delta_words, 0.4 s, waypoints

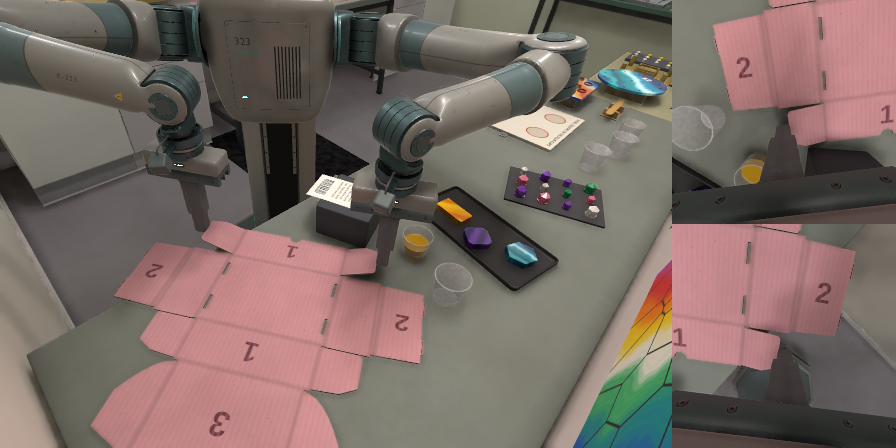R -235 513 540, -2 100 0, -98 -2 20, 0. L 111 513 468, 2 100 0, -98 1 20, 0. Base. Camera 550, 3 68 73, 100 -5 0

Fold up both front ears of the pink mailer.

R left 14 down 10 away 2 tipright 1 L right 13 down 11 near 4 tipleft 1 B500500500
